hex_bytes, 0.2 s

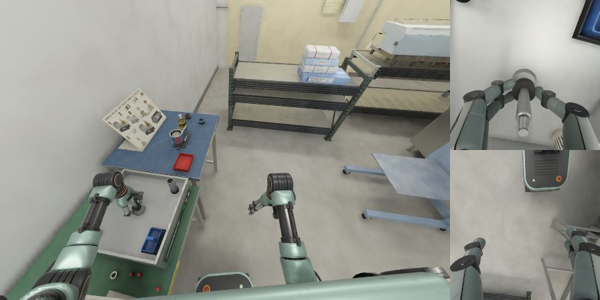R 191 707 277, 0 100 0, -100 0 -7, 126, tips 0 -75 146, 12 74 147, -12 74 147. L -435 739 302, 1 100 0, 2 0 -100, 29, tips 0 23 145, 12 -23 146, -12 -23 146. Base. Camera 1661, 0 74 68, 100 0 0

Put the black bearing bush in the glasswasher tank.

8008008008008008000008008008008008008008008008007F58008C5800800800E2C800800800800800800800800800800800800
